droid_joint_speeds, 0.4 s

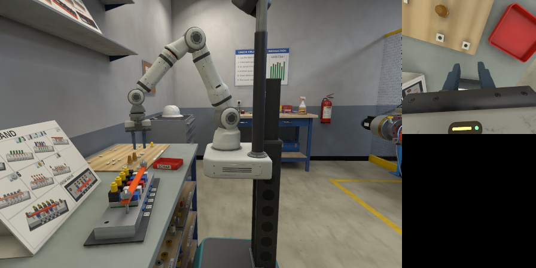R joints -24 20 119 0 41 90, 463 178 124, 0 0 -100, -92 -39 0, 32. Torso joints 527. Base. Camera 89 1102 347, 9 -98 -18, -100 -9 -2

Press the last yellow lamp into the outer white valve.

[0.55, -0.01, 0.09, -0.01, -0.09, -0.52, 0.74, 0.000, 0.000, 0.000, 0.000]
